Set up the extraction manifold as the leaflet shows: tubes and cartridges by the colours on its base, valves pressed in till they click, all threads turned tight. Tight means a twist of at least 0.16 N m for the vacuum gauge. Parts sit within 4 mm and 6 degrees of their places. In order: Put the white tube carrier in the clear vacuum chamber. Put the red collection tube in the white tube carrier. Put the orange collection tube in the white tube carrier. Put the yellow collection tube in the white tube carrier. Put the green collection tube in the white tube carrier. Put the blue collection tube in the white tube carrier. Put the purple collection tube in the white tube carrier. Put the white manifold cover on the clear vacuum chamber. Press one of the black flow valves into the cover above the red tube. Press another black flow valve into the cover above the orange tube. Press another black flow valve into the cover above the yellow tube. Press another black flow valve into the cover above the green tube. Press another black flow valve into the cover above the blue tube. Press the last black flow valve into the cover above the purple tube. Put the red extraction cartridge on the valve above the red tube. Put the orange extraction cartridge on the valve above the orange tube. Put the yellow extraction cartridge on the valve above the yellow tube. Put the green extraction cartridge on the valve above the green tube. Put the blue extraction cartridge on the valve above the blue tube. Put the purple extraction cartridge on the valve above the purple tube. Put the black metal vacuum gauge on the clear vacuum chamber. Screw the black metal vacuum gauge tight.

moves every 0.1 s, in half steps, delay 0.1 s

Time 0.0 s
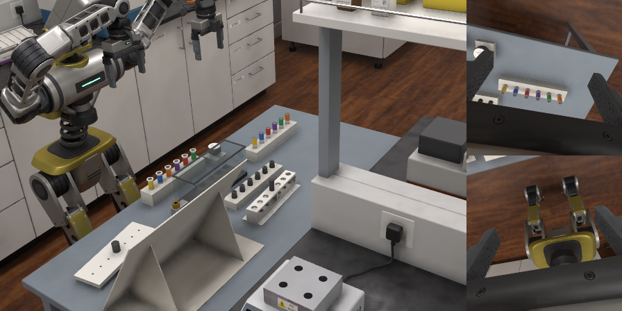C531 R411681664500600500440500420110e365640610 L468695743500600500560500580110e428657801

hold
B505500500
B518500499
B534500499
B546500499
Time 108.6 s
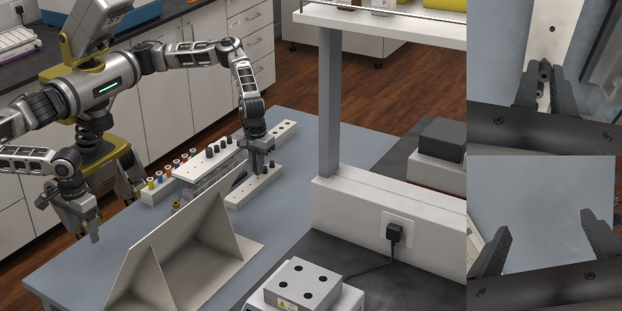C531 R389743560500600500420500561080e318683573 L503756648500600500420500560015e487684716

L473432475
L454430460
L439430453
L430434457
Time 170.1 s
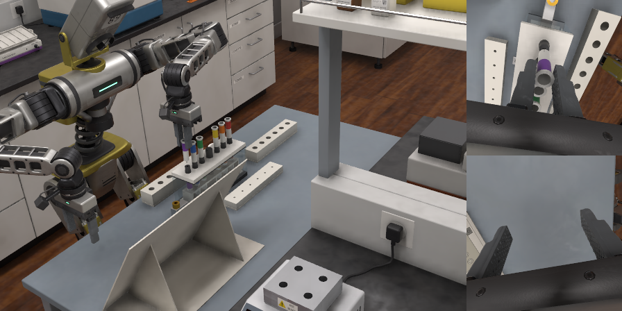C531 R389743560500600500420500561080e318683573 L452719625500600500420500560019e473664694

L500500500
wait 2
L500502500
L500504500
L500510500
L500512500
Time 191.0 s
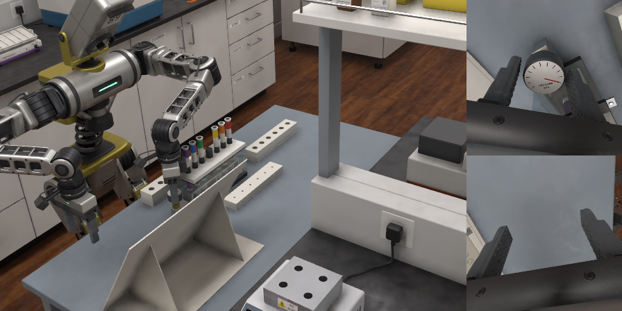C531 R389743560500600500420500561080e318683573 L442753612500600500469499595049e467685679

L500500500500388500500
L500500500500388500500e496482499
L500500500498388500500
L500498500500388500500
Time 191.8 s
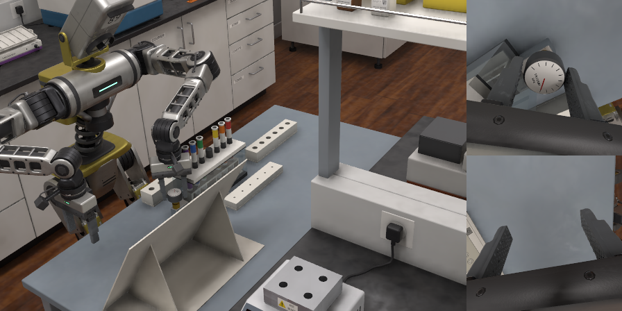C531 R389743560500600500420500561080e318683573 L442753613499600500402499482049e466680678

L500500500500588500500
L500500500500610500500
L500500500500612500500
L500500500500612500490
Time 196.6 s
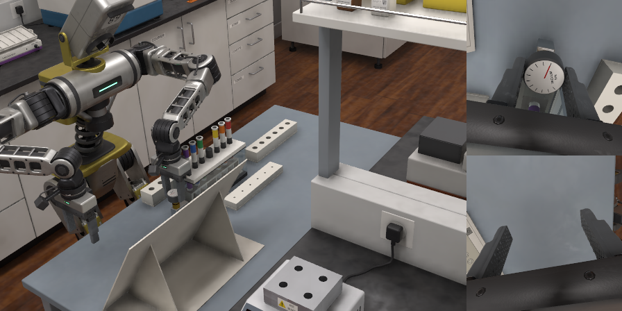C531 R389743560500600500420500561080e318683573 L442753613500600501428499569043e467684678

L500500500500606500500
L500500500500568500500
L500500500500518500510
L500500500500458500506
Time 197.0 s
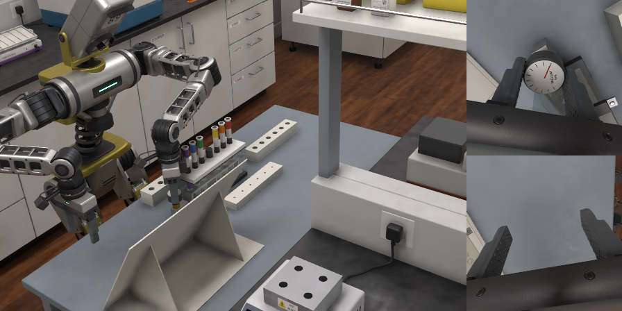C531 R389743560500600500420500561080e318683573 L442753612500600501489499599043e467685679

L500500500500412500500
L500498500500392500500
L500500500500388500500e498488500
L500500500500388500500
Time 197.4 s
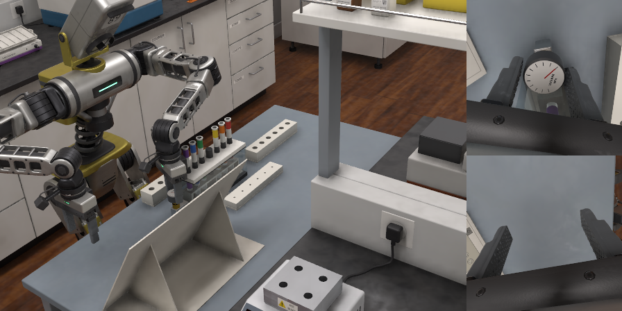C531 R389743560500600500420500561080e318683573 L442753612500600501442499581049e467685679

L500500500498388500500
L500500500500388500500
L500500500500394500500
L499500498500432500500
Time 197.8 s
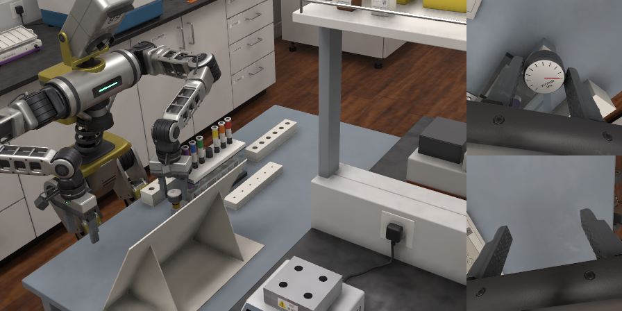C531 R389743560500600500420500561080e318683573 L442753613499600500401499512049e467682679

L498500500500482500487
L500500500500542500500
L500500500500588500500
L500500500500610500500
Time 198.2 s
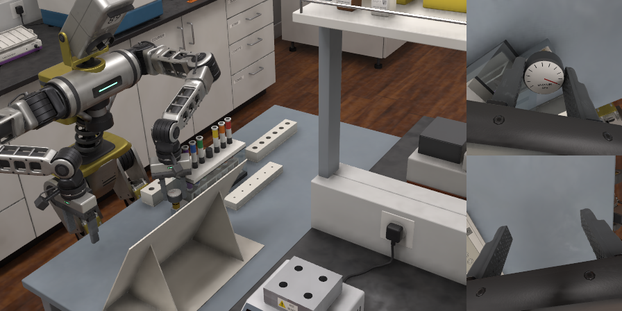C531 R389743560500600500420500561080e318683573 L442753612500600500400500495043e467682678

L500500500500612500500
L500500500500612500490
L500500500500612500500e500502500
L500500500500614500500
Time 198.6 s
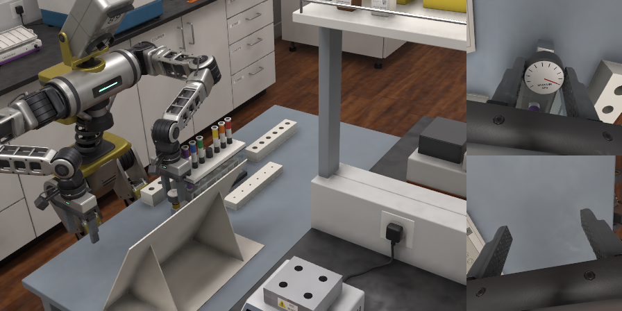C531 R389743560500600500420500561080e318683573 L442753612500600500428500569043e467684679

L500500500500606500500
L500500500500566500500
L502500500500518500510
L502500500500458500506
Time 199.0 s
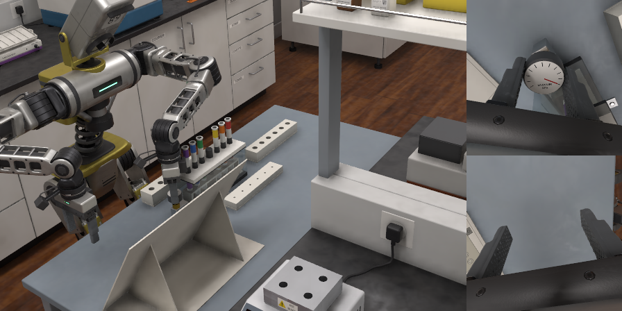C531 R389743560500600500420500561080e318683573 L442753612500600500489500599043e467685679

L500500500500412500500
L500500500500392500500
L500500500500388500500
L500500500500388500500
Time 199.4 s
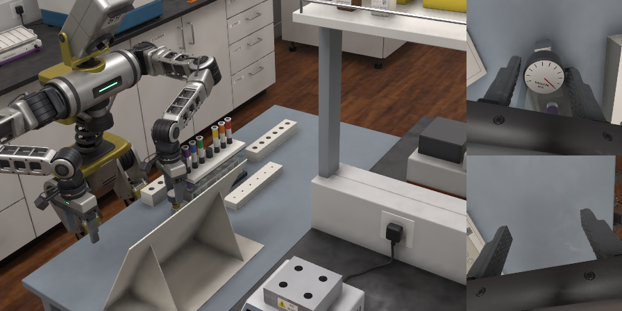C531 R389743560500600500420500561080e318683573 L442753612500600500442500581053e467684679

L498500500500388500500
L500500500500388500500e496482499
L500500500500396500500
L500500500500434500500
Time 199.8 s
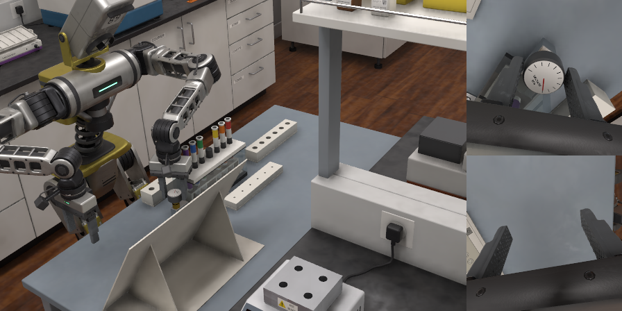C531 R389743560500600500420500561080e318683573 L442753612499600500401499511049e467682678

L500500500500482500487
L500500500500542500500
L500500500500588500500
L500500500500608500500
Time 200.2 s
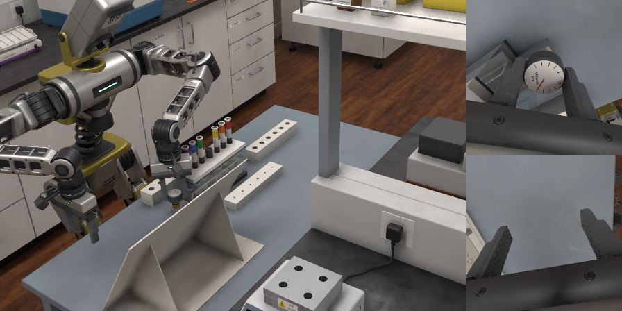C531 R389743560500600500420500561080e318683573 L442753612499600500400499495043e467682678

L500500500500612500491
L500500500500612500500
L500500500500612500500
L500500500500612500500
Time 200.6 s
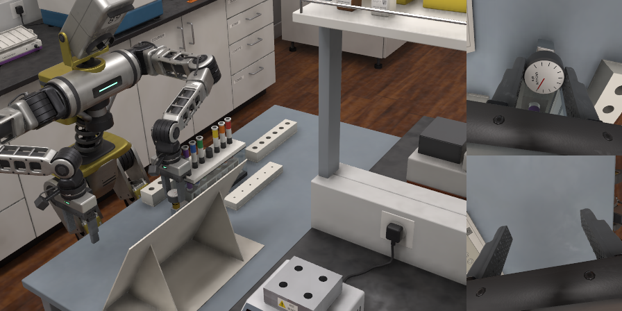C531 R389743560500600500420500561080e318683573 L442753613500600500428500569042e467684678

L500500500500606500500
L500500500500568500500
hold
hold
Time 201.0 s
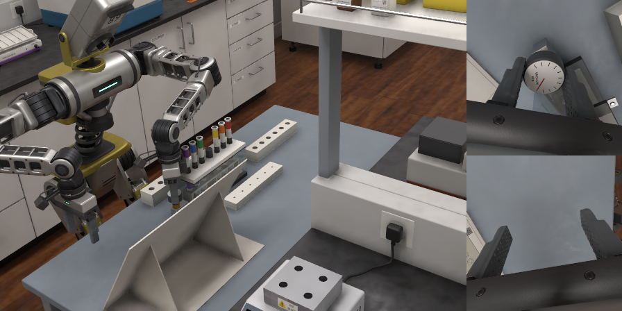C531 R389743560500600500420500561080e318683573 L442753612500600500489500599042e468686679

hold
L500500500500456500510
L500500500500412500507
L500500500500394500500
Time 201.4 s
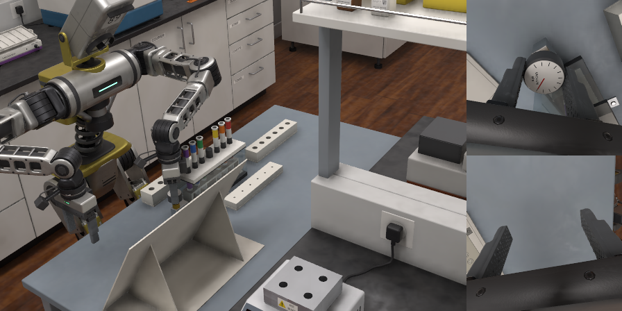C531 R389743560500600500420500561080e318683573 L442753613500600500479500598051e468686679

L500500500500394500500
L500500500500394500500e496482499
L500500500500400500500
L500498500500438500500
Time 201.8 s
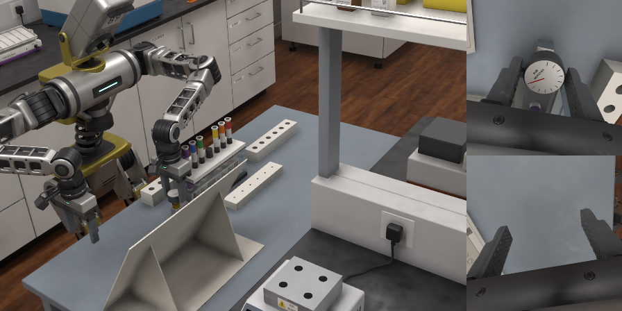C531 R389743560500600500420500561080e318683573 L442753613499600500416499554049e467683678

L498500500500484500487
L500500500500540500500
L500500500500584500500
L500500500500604500500
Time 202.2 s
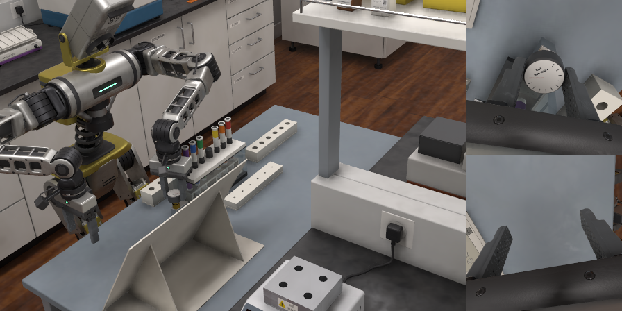C531 R389743560500600500420500561080e318683573 L442753613499600500413499549043e467683678

L500500500500606500500
L500500500500606500490
L500500500500600500500
L500500500500564500500
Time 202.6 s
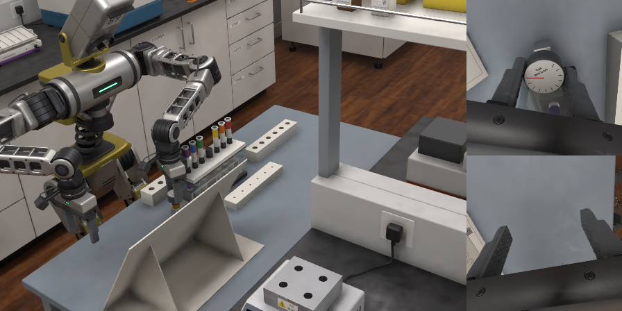C531 R389743560500600500420500561080e318683573 L442753613500600501463499593043e467685679

L500500500500518500510
L500500500500460500506
L500500500500416500500
L500500500500396500500
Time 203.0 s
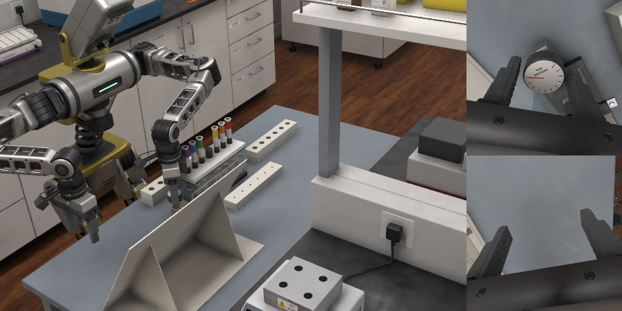C531 R389743560500600500420500561080e318683573 L442753613500600501478499598049e467685679

L500500500500394500500
L500500500500394500500
L498500500500400500500
L500500500498436500500
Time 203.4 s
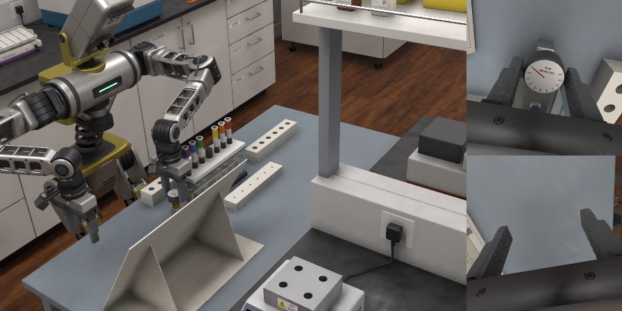C531 R389743560500600500420500561080e318683573 L442753613499600500411499546049e467684678

L500500500500484500487
L502500500500540500500
L500500500500584500500
L500500500500604500500e500502500
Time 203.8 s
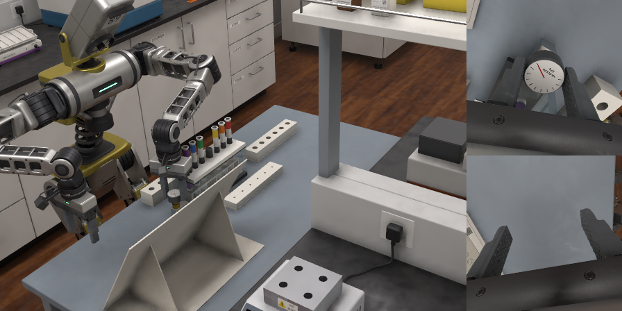C531 R389743560500600500420500561080e318683573 L442753613500600500409500541043e467684679

L500500500500606500500
L500500500500606500490
L500500500500600500500
L500500500500564500500
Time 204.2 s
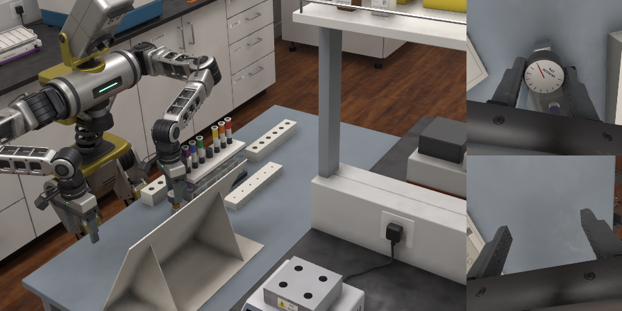C531 R389743560500600500420500561080e318683573 L442753612500600500472500596043e468685679

L500500500500518500510
L500500500500460500506
L500500500500416500500
L500500500500396500500
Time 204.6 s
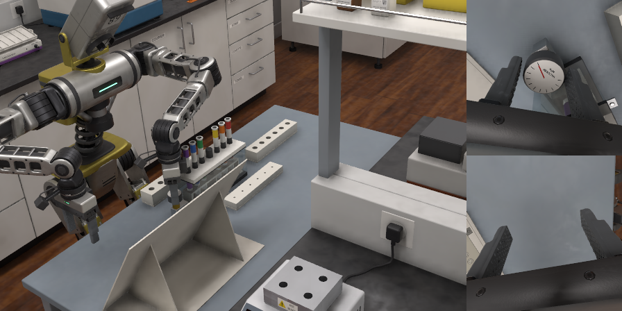C531 R389743560500600500420500561080e318683573 L442753612500600500470500595049e468685679

L500500500500394500500
L500500500500394500500
L498500500500400500500
L498500500500436500500
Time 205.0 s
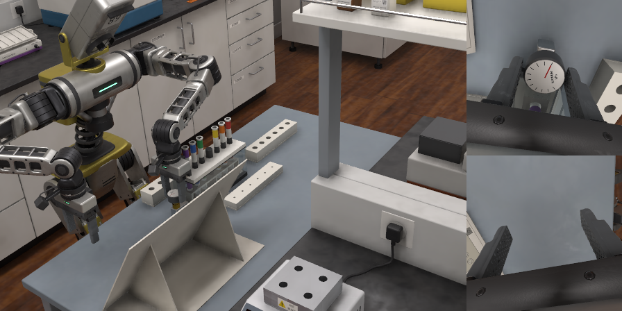C531 R389743560500600500420500561080e318683573 L442753613500600500416500555049e467684679

L500500500500482500490e498490500
L502500500500528500500
L500500500500562500500
L500500500500578500500
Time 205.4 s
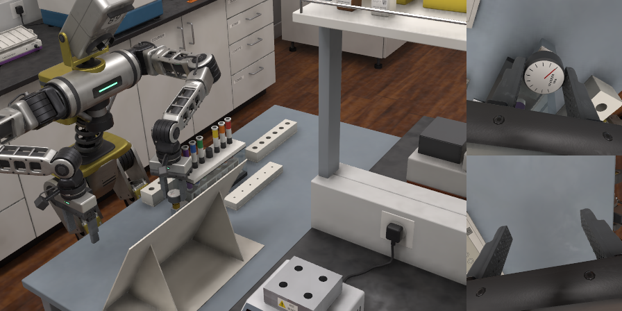C531 R389743560500600500420500561080e318683573 L442753612499600500407499537043e467683678

L500500500500574500494
L500500500500546500500
L500500500500518500500
hold
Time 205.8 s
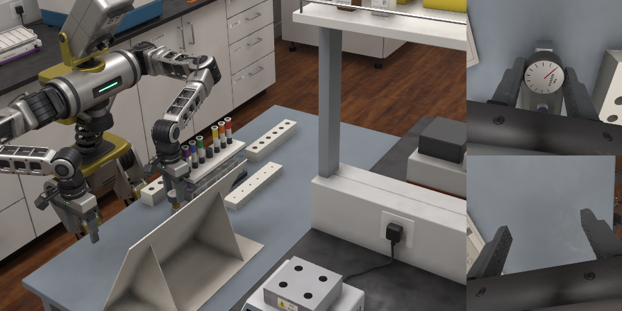C531 R389743560500600500420500561080e318683573 L442753612500600500434499575043e467684678

hold
L500500500500516500500
L500500500500532500500
L500500500500538500500
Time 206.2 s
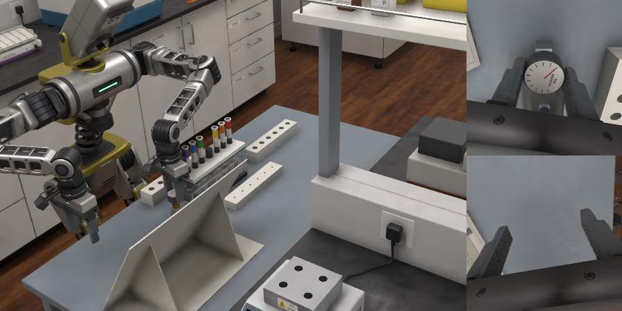C531 R389743560500600500420500561080e318683573 L442753612500600500438499579043e467684678

L500500500500536500500
L500500500500524500500
hold
L500500500500504500500
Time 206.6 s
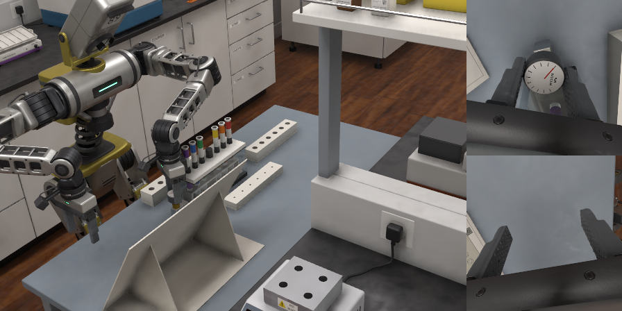C531 R389743560500600500420500561080e318683573 L442753612500600500457500590043e467685679

hold
L500500500500502500490
hold
L500500500500504500500
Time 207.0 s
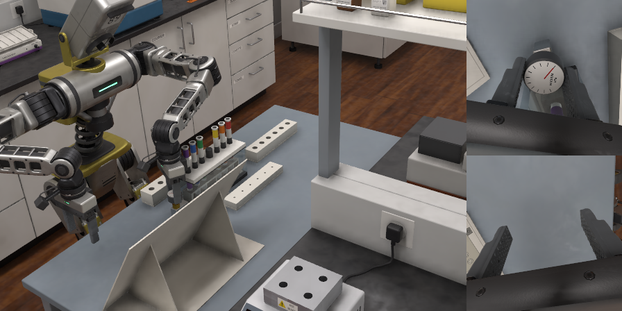C531 R389743560500600500420500561080e318683573 L442753612500600500458500591042e467685679

L500500500500516500500
L500500500500528500500
L500500500500536500500
L500500500500538500500
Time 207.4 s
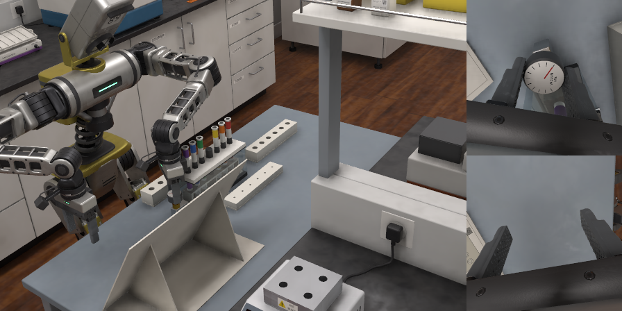C531 R389743560500600500420500561080e318683573 L442753612500600500468500595043e467685679

L500500500500528500500
L500500500500516500500
hold
hold
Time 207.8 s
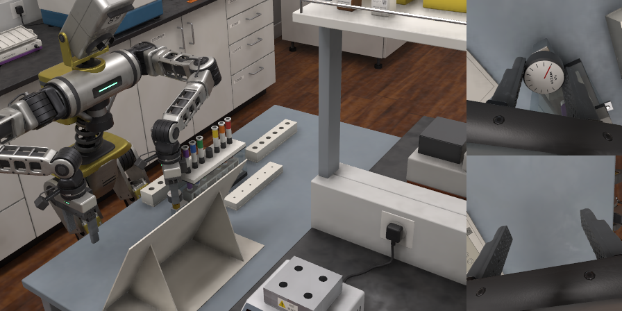C531 R389743560500600500420500561080e318683573 L442753612500600500480500598043e467685679

L500500500500506500510
L500500500500506500507
hold
hold
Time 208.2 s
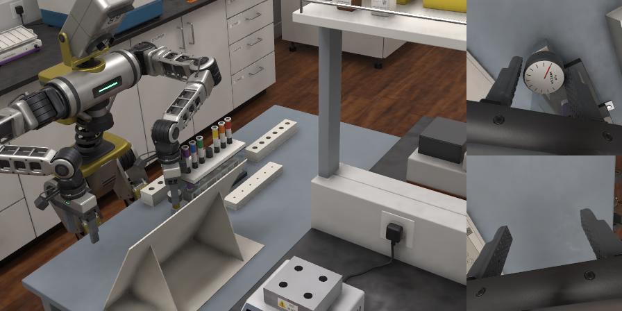C531 R389743560500600500420500561080e318683573 L442753612500600500482500598050e467685679

L500494500
L500484500
L500470500
L500454500
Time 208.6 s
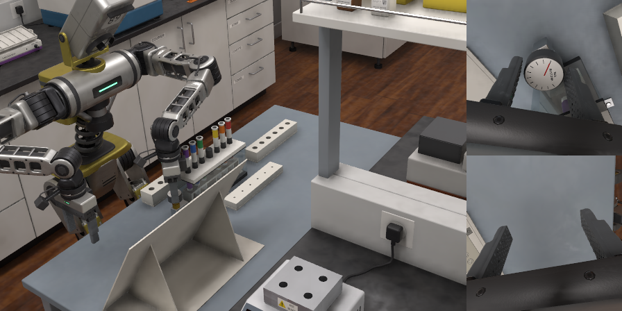C531 R389743560500600500420500561080e318683573 L442751612500600500482500598050e468685679

L501442504
L500434510
L498430524
L495430540
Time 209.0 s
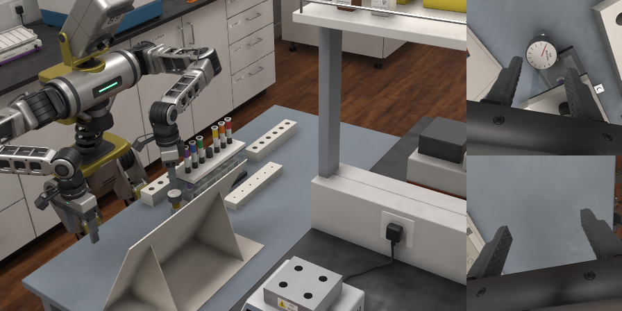C531 R389743560500600500420500561080e318683573 L442738614500600500483500598050e468679680

L494430558
L495432575
L494434585
L493436591e525456570
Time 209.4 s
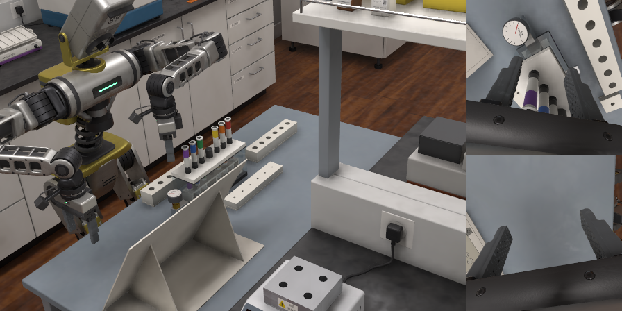C531 R389743560500600500420500561080e318683573 L441722630500600500483500598050e475668694

L492438593502500500530
L492440593
L493446591
L493452591
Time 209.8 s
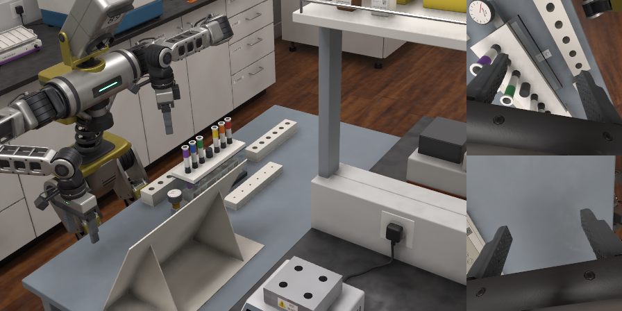C531 R389743560500600500420500561080e318683573 L439710647500600500483500598080e478662706

L492458593
L490464592
L493474583
L495484563e501494556
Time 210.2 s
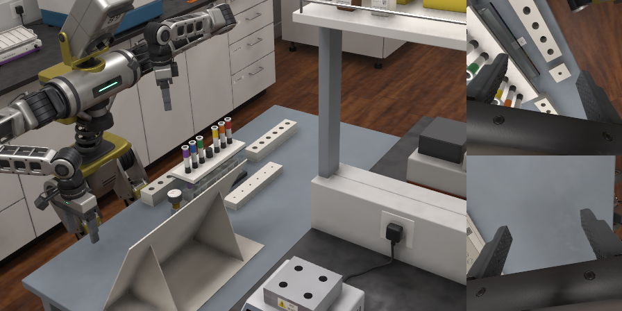C531 R389743560500600500420500561080e318683573 L437701669500600499483501598080e481658725

L497492540
hold
hold
hold
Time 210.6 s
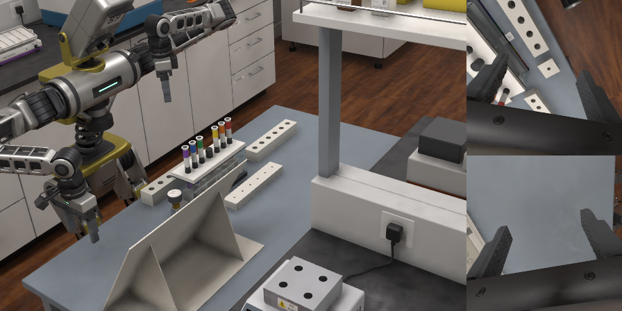C531 R389743560500600500420500561080e318683573 L437700674500600500483500598080e480658730

hold
hold
hold
hold
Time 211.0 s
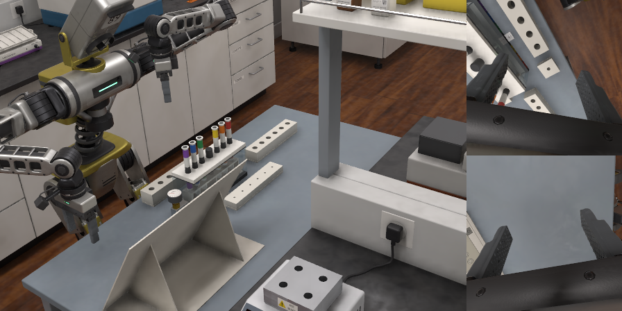C531 R389743560500600500420500561080e318683573 L437700674500600500483500598080e480658730

hold
hold
hold
hold
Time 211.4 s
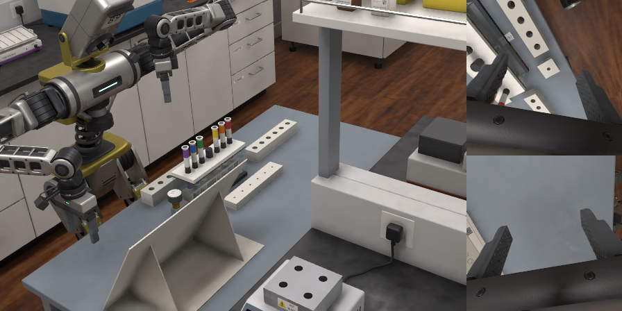C531 R389743560500600500420500561080e318683573 L437700674500600500483500598080e480658729

done
